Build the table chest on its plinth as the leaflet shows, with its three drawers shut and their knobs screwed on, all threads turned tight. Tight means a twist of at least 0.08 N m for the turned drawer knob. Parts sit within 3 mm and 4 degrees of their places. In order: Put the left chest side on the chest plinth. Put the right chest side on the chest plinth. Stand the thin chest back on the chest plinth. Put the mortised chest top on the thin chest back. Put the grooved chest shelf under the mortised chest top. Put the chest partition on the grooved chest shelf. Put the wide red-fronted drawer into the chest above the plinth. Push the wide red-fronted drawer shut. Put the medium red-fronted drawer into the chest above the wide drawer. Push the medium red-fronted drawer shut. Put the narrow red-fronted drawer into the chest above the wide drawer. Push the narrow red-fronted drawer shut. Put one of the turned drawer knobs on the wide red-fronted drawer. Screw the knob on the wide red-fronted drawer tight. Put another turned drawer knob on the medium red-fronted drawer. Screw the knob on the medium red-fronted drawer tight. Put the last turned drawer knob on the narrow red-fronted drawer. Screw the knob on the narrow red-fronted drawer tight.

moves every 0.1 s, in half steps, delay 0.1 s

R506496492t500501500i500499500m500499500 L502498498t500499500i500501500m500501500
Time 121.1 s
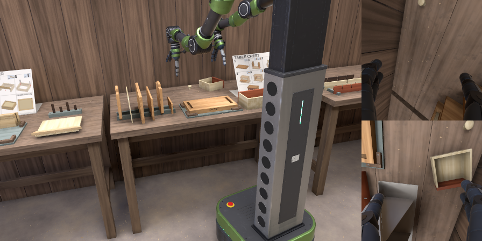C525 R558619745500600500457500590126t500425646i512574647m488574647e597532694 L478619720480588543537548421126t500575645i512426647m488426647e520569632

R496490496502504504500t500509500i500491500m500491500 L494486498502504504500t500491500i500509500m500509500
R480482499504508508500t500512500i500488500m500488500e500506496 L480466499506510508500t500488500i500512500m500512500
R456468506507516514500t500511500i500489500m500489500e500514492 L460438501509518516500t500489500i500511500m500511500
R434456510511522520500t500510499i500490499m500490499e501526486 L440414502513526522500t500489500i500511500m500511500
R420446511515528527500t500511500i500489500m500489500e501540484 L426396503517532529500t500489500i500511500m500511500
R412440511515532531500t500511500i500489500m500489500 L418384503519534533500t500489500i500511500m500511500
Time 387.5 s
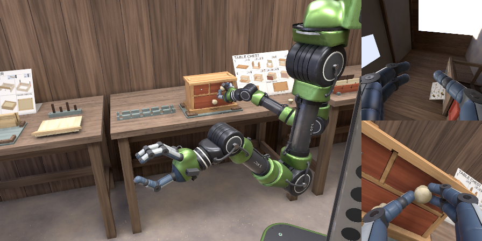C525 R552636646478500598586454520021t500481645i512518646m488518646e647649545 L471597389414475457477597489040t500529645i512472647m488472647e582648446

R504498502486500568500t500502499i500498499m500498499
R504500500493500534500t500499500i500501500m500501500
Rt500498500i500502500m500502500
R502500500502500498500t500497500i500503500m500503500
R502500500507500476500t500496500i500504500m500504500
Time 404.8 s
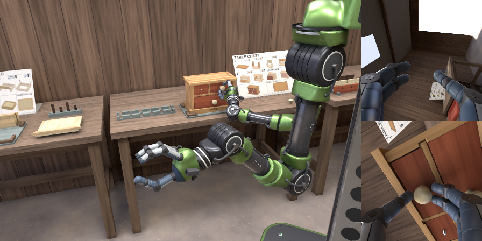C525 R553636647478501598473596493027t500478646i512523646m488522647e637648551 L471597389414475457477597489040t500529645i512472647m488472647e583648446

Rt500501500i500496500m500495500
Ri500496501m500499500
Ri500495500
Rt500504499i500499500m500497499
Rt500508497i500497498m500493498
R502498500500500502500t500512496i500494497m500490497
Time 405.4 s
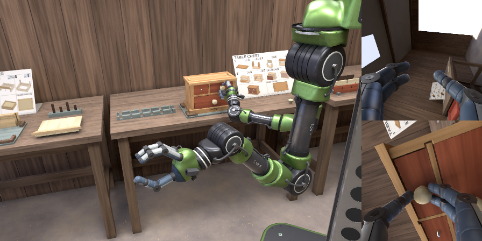C525 R553636647478500598478597495022t500480646i512519647m488520647e637648551 L471597389414475457477597489040t500529645i512472647m488472647e583648446

R502500500498500514500t500513496i500492497m500489497
R502500500493500530500t500512496
R504500500486500562500
R504500500479500589500
R504500500474500613500
R502500500472500625500
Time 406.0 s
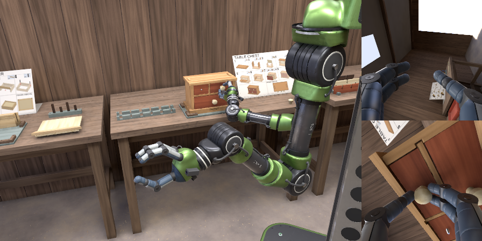C525 R553636647477500597448585488021t500481645i512519646m488519647e633648553 L471597389414475457477597489040t500529645i512472647m488472647e583648446

R502500500469502633500
R502500500467502635500t500513495i500491497m500488496
R502500500467502635500t500511496i500492497m500489496
R502500500467502635500t500512495
R502500500467502635500t500511496
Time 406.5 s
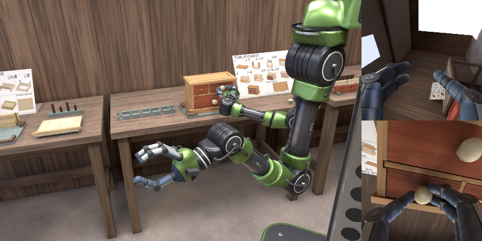C525 R553636647477500597403511477021t500481645i512519646m488519647e627647555 L471597389414475457477597489040t500529645i512472647m488472647e583648446

R502500500467500635500
R502500500467500635500
R502500500467500635500
R502500500467500637500t500513495i500491497m500488496
R500500500467500637500t500512496m500489497
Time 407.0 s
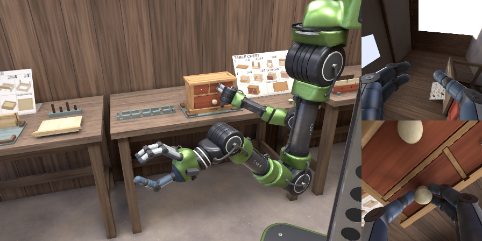C525 R553636647477499597432428484021t500481645i512519646m488519647e629647555 L471597389414475457477597489040t500529645i512472647m488472647e583648446

R502500500467500637500t500513495m500488496
R500498500467500633500t500515494i500489496m500486495
R502498500472500615500t500516494
R502498500477498595500
R502498500483498573500
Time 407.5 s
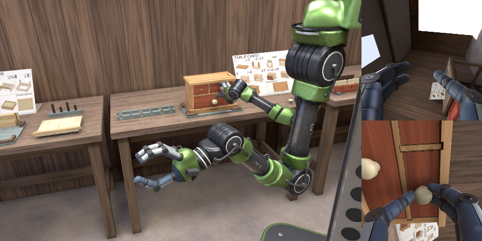C525 R552637647478500598510401502020t500482645i512518646m488519647e637648552 L471597389414475457477597489040t500529645i512472647m488472647e583648446

R502498500486498560500t500513495i500491497m500488496
R502500500488500550500t500515495i500490497m500487496
R502500500490500546500t500516494i500489496m500486495
R502500500490500544500
R502500500490498544500
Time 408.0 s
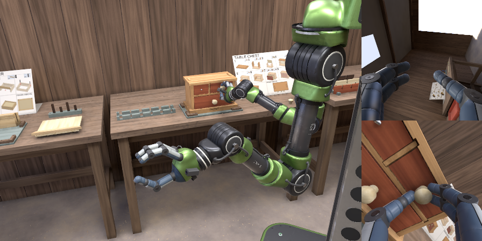C525 R552636647478500598547412510020t500482645i512518646m488519647e641649549 L471597389414475457477597489040t500529645i512472647m488472647e583648446

R502498500490498544500
R502498500491500542500
R502500500493500532500
hold
R504500500
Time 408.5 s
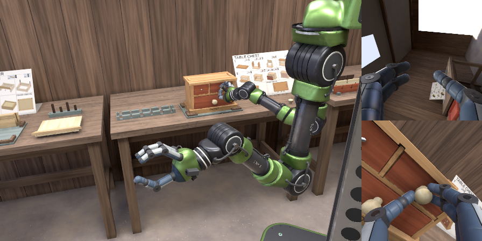C525 R552636647478500598567427515020t500482645i512518646m488520647e644649548 L471597389414475457477597489040t500529645i512472647m488472647e583648446

hold
Rt500515494i500490497m500483494
hold
Rt500511496i500493498m500487496
Rt500504499i500498499m500496499
R504500502500500498500t500499500i500501500m500501500
Rt500498500i500503500m500502500
Rt500497500i500503500m500503500
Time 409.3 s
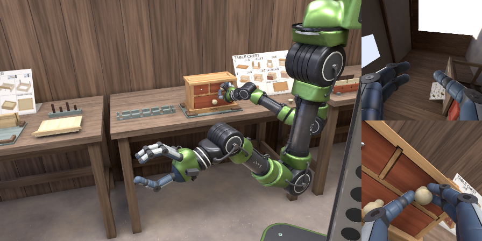C525 R552636647478500597568428515023t500480645i512519646m488522647e644649547 L471597389414475457477597489040t500529645i512472647m488472647e583648446

R502500502t500496500i500504500m500504500
Rt500494500i500506500m500504500
Ri500507501
Ri500504501
hold
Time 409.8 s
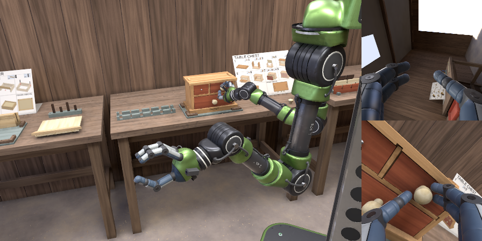C525 R552636648478500598568428515036t500473645i512526646m488526647e644649548 L471597389414475457477597489040t500529645i512472647m488472647e583648446

hold
R509498476t500498500i500501500m500502500
R520498457500498496500
R536498445501492484500
R552496450503486472500
R561496466503480462500
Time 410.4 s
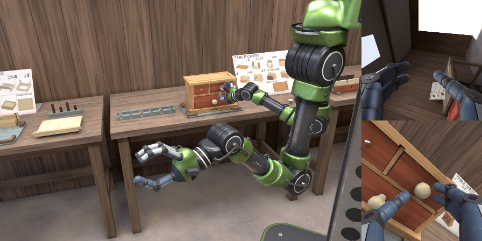C525 R555636642476501597565425517040t500471645i512527647m488528647e650648544 L471597389414475457477597489040t500529645i512472647m488472647e583648446

R565496480506476458500
R564496492506476454500
R562496498506474454500
R560498502506474454500
R560500504506474456500
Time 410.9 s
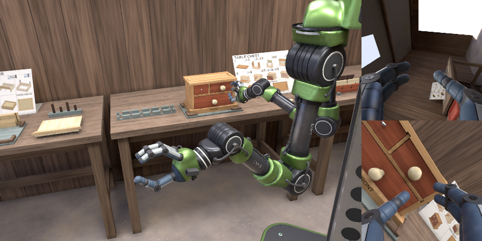C525 R567636638462506592538410522040t500471645i512528647m488528647e655647537 L471597389414475457477597489040t500529645i512472647m488472647e582648446

R560502508506474456500
R560504510506474456500
R560506512506472456500
R560508512506472456500
R558510514506472456500
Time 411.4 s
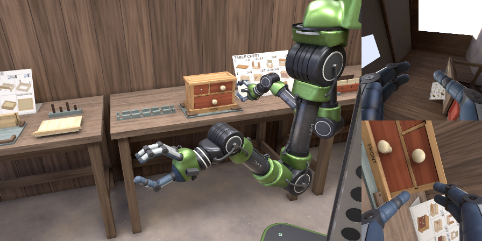C525 R577637640449516585506403522040t500471645i512528647m488528647e653647534 L471597389414475457477597489040t500529645i512472647m488472647e582648446

R557512516504472456500
R559514520504470456500
R559516522504470456500
R561518524504470458500
R561520524504470458500
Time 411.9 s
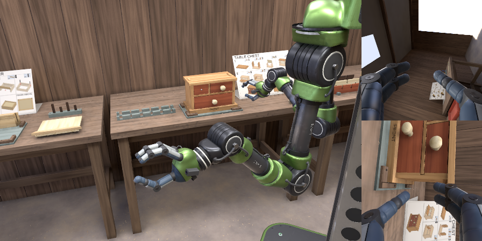C525 R588640643440530574474405517040t500471645i512528647m488528647e648648537 L471597389414475457477597489040t500529645i512472647m488472647e582648446

R563520524502468458500
R565522526502468458500
R565522528502468458500
R567522530500468458500
R569522530500468458500
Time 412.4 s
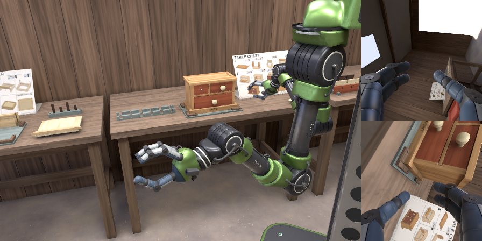C525 R599644648436546562447416507040t500471645i512528647m488528647e644649544 L471597389414475457477597489040t500529645i512472647m488472647e582648446

R569520530499468460500
R571520531497466460500
R571518531497466460500
R573514533497466460500
R573514531495466460500
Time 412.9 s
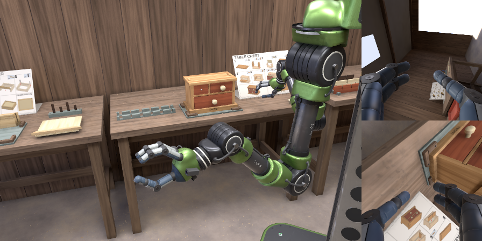C525 R612649653438563547426433493040t500471645i512528647m488528647e642648556 L471597389414474457477597489040t500529645i512472647m488472647e582648446

R575512531495466460500
R577510531495466460500
R575508531495466460500
R575506531495466460500
R575506529493466460500
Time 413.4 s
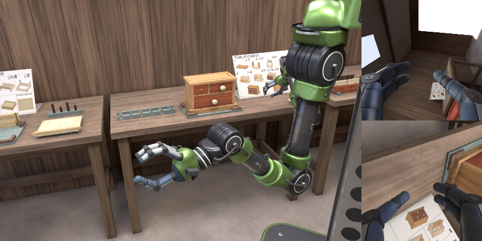C525 R626652659448579531415453477040t500471645i512528647m488528647e643647567 L471597389414474457477597488040t500529645i512472647m488472647e582648446

R577506529493466460500
R577506527491466460500
R577504529491466460500
R575506527491466460500
R575508527491466462500
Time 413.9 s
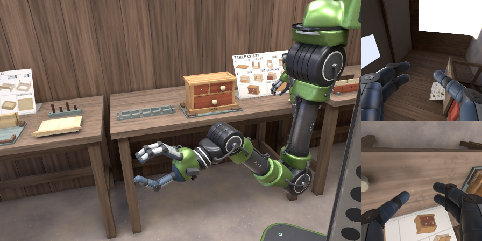C525 R641653664465592517413474458040t500471645i512528647m488528647e644644577 L471597389414474457477597488040t500529645i512472647m488472647e582648446

R575512527491466462500
R577514527489468462500
R575516529489468462500
R571518527489470464500
R559518522491474470500
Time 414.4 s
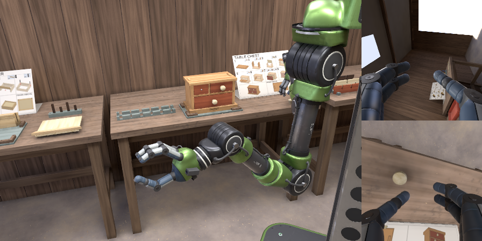C525 R656656670487599504420492441040t500471645i512528647m488528647e645642582 L471597389414474457477597488040t500529645i512472647m488472647e583648446

R545514516493480476500
R530508509497486484500
hold
hold
hold
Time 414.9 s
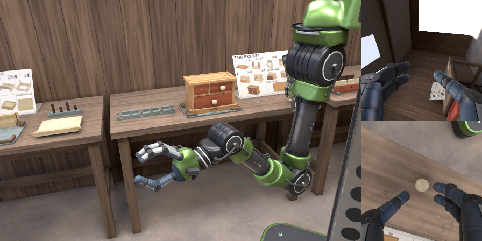C525 R663658672500600500427499432040t500471645i512528647m488528647e646642584 L471597390414474457477597488040t500529645i512472647m488472647e583648446

hold
hold
hold
R500500498
R500500496
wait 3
R500518498
